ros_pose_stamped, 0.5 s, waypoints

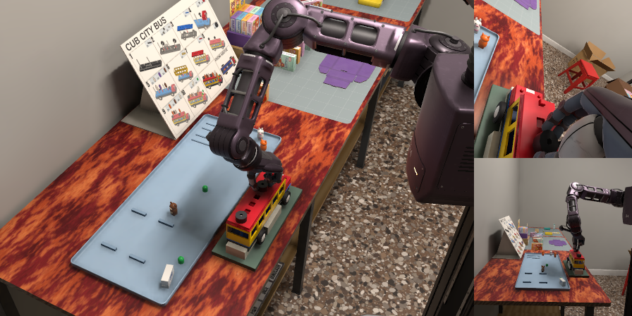R 398 -133 123, 0 0 -100, -77 -63 0, 22, tips 13 21 105, 20 55 106, 5 56 105, -8 34 56, -18 33 50. Base. Camera 370 767 987, 7 -75 -66, -100 -10 0
pose: {position: {x: 0.3982, y: -0.1334, z: 0.1225}, orientation: {x: 0.904, y: -0.428, z: -0.002, w: 0.000}}
gripper: {position: 0.0219}
thumb: {thumb_x: 0.0126, thumb_y: 0.0210, thumb_z: 0.1047}
index: {index_x: 0.0201, index_y: 0.0552, index_z: 0.1059}
middle: {middle_x: 0.0048, middle_y: 0.0559, middle_z: 0.1054}
ring: {ring_x: -0.0080, ring_y: 0.0338, ring_z: 0.0558}
little: {little_x: -0.0178, little_y: 0.0331, little_z: 0.0501}
base: {forward: 0.0000, left: 0.0000, turn_left: 0.000}

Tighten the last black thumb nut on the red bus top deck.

pose: {position: {x: 0.3980, y: -0.1337, z: 0.1228}, orientation: {x: 0.886, y: -0.463, z: 0.002, w: -0.002}}
gripper: {position: 0.0050}
thumb: {thumb_x: 0.0137, thumb_y: 0.0331, thumb_z: 0.1022}
index: {index_x: 0.0195, index_y: 0.0494, index_z: 0.1040}
middle: {middle_x: 0.0048, middle_y: 0.0516, middle_z: 0.1034}
ring: {ring_x: -0.0080, ring_y: 0.0338, ring_z: 0.0528}
little: {little_x: -0.0178, little_y: 0.0331, little_z: 0.0481}
base: {forward: 0.0001, left: 0.0001, turn_left: 0.000}
